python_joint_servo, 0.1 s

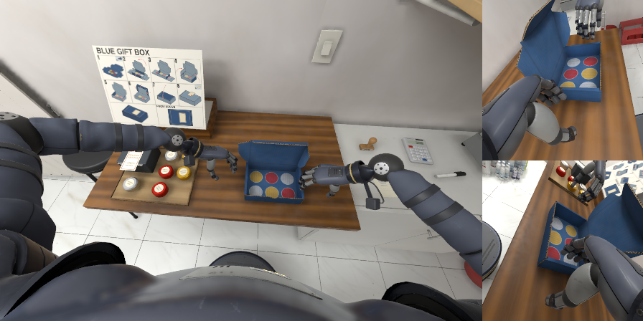R joints 16 57 -35 109 85 -61 -51, 406 -223 949, -1 3 -100, 22 97 3, 78, tips 15 0 124, 21 93 126, 4 94 126, -13 94 122, -27 95 107. L joints 75 50 -112 102 113 -23 -25, 435 104 955, -26 -24 -94, -54 84 -7, 52, tips 15 -13 124, 21 -79 125, 4 -81 126, -12 -82 122, -27 -78 109. Torso joints 846. Base. Head 7 57. Camera 119 8 1544, 54 6 -84, 11 -99 0
right.servo_j([0.274, 0.996, -0.606, 1.905, 1.478, -1.059, -0.887])
right.gripper.move(0.078)
right.move_thumb(0.015, 0.000, 0.124)
right.move_index(0.021, 0.093, 0.126)
right.move_middle(0.004, 0.094, 0.126)
right.move_ring(-0.013, 0.094, 0.122)
right.move_little(-0.027, 0.095, 0.107)
left.servo_j([1.317, 0.873, -1.953, 1.789, 1.969, -0.393, -0.429])
left.gripper.move(0.052)
left.move_thumb(0.015, -0.013, 0.124)
left.move_index(0.021, -0.079, 0.125)
left.move_middle(0.004, -0.081, 0.126)
left.move_ring(-0.012, -0.082, 0.122)
left.move_little(-0.027, -0.078, 0.109)
torso.move(0.846)
base.move(0.000, 0.000, 0.000)
head.move(0.115, 0.997)

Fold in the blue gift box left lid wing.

right.servo_j([0.313, 0.906, -0.690, 1.979, 1.295, -1.055, -0.918])
right.move_index(0.021, 0.094, 0.126)
right.move_little(-0.027, 0.095, 0.108)
left.servo_j([1.094, 0.918, -1.702, 1.636, 2.312, -0.424, -0.505])
left.gripper.move(0.033)
left.move_thumb(0.015, -0.023, 0.124)
left.move_index(0.021, -0.071, 0.125)
left.move_middle(0.004, -0.069, 0.126)
left.move_ring(-0.012, -0.070, 0.122)
left.move_little(-0.027, -0.074, 0.109)
head.move(0.113, 0.995)
